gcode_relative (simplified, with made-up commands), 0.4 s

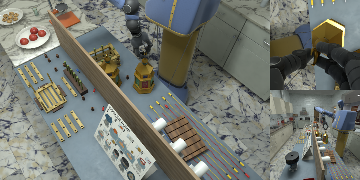R 477 68 1154, -25 15 -96, 89 -36 -29, 1, tips 0 -13 176, 15 11 178, -15 10 178. Base. Camera 1282 645 2202, -43 -35 -83, -63 78 0

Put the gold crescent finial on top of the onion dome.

G91 G1 X2.3 Y0.3 Z-8.8 A-0.6 B0.8 C-0.5 S0.3
